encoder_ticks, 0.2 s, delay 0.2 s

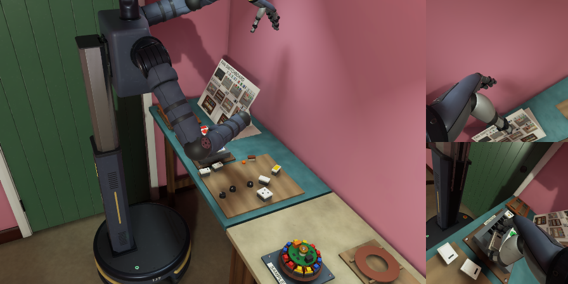R joints 14 43 -37 101 86 -83 -77, 327 -178 905, -16 5 -99, -32 94 10, 36, tips 15 21 124, 24 72 125, 6 72 125, -10 43 56, -22 42 51. L joints 103 1 -69 68 60 -98 61, 607 -66 1371, 0 0 -100, -100 0 0, 96, tips 15 12 123, 21 -106 124, 4 -106 125, -13 -107 122, -28 -104 102. Torso joints 860. Base. Camera -242 -1384 1853, 35 74 -57, 91 -41 3
2202,2542,1627,3197,3030,1109,1171,36,15,21,124,24,72,125,6,72,125,-10,43,56,-22,42,51,3217,2056,1259,2824,2727,930,2740,96,15,12,123,21,-106,124,4,-106,125,-13,-107,122,-28,-104,102,860,0,0,2048

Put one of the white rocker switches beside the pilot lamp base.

2409,2317,1392,3050,2995,900,1039,21,17,46,117,22,59,122,6,60,121,-10,43,56,-21,41,51,3217,2057,1260,2826,2728,930,2741,96,15,12,123,21,-106,124,4,-106,125,-13,-107,122,-28,-104,102,860,0,0,2048
